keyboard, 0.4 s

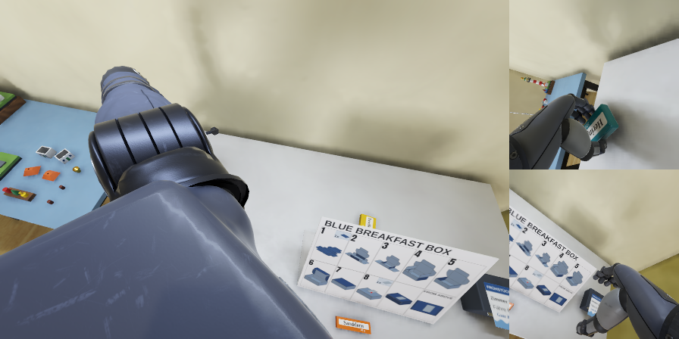R 488 438 -78, 5 100 3, 30 -4 95, 85, tips 15 -3 124, 21 97 126, 4 97 125, -12 98 122, -28 98 106. L -320 775 561, -27 94 -21, 62 0 -79, 47, tips 16 -18 124, 21 -80 125, 4 -80 126, -13 -79 121, -27 -75 109. Base. Head 57 58. Camera 816, 0 85 52, 100 0 0

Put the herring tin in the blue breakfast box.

L> r43 x15
